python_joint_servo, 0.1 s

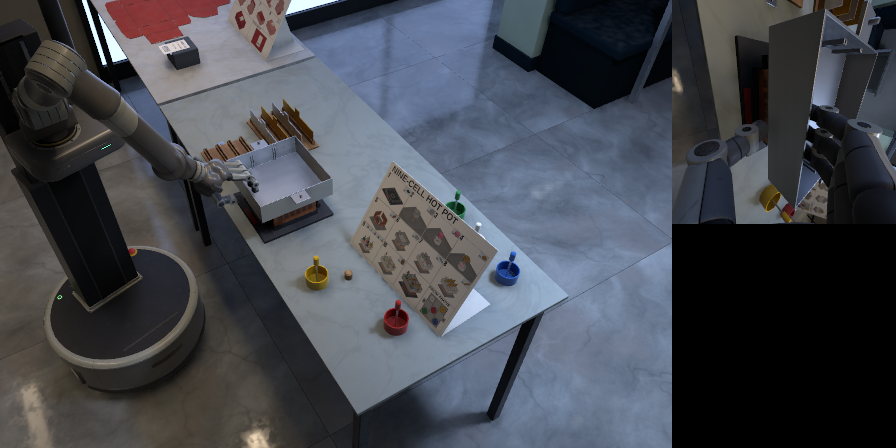R joints 8 45 35 131 -40 -22 -9, 459 346 931, 18 67 -72, 18 69 70, 39, tips 0 -33 175, 30 29 178, 0 29 178, -30 29 178. Torso joints 843. Base. Camera 1610 -412 2199, -48 49 -73, 71 70 0
arm.servo_j([0.144, 0.794, 0.612, 2.284, -0.707, -0.392, -0.165])
arm.gripper.move(0.039)
arm.move_thumb(0.000, -0.033, 0.175)
arm.move_index(0.030, 0.029, 0.178)
arm.move_middle(0.000, 0.029, 0.178)
arm.move_ring(-0.030, 0.029, 0.178)
torso.move(0.843)
base.move(0.000, 0.000, 0.000)

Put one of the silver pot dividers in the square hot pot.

arm.servo_j([0.170, 0.770, 0.643, 2.294, -0.729, -0.367, -0.146])
arm.gripper.move(0.040)
arm.move_thumb(0.000, -0.033, 0.176)
arm.move_index(0.030, 0.031, 0.178)
arm.move_middle(0.000, 0.031, 0.178)
arm.move_ring(-0.030, 0.030, 0.178)
